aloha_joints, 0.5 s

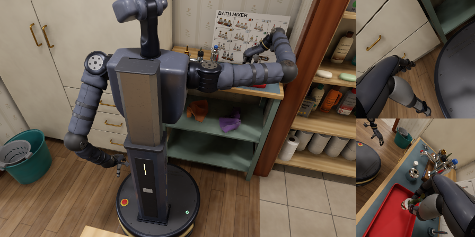R joints 87 76 -82 79 125 -89 -82, 470 -438 951, 0 0 -100, 6 100 0, 3, tips 16 33 124, 16 58 125, 7 44 65, -10 42 57, -21 41 53. L joints -46 13 -13 74 52 14 -36, 68 242 409, 0 0 -100, -100 0 0, 96, tips 15 12 123, 21 -106 124, 4 -106 125, -13 -107 122, -28 -104 102. Torso joints 626. Base. Camera -770 -228 1673, 72 10 -68, 16 -99 1
[-0.810, 0.234, -0.226, 1.299, 0.904, 0.252, -0.630, 1.00, 0.015, 0.012, 0.123, 0.021, -0.106, 0.124, 0.004, -0.106, 0.125, -0.013, -0.107, 0.122, -0.028, -0.104, 0.102, 1.510, 1.329, -1.430, 1.386, 2.184, -1.561, -1.430, 0.03, 0.016, 0.033, 0.124, 0.016, 0.058, 0.125, 0.007, 0.044, 0.065, -0.010, 0.042, 0.057, -0.021, 0.041, 0.053, 0.626, 0.000, 0.000, 0.000]

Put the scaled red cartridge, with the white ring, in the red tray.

[-0.810, 0.235, -0.227, 1.298, 0.904, 0.253, -0.629, 1.00, 0.015, 0.012, 0.123, 0.021, -0.106, 0.124, 0.004, -0.106, 0.125, -0.013, -0.107, 0.122, -0.028, -0.104, 0.102, 1.439, 1.331, -1.444, 1.391, 2.184, -1.493, -1.477, 0.00, 0.017, 0.040, 0.122, 0.017, 0.052, 0.123, 0.007, 0.044, 0.064, -0.010, 0.042, 0.057, -0.021, 0.041, 0.053, 0.626, 0.000, 0.000, 0.000]
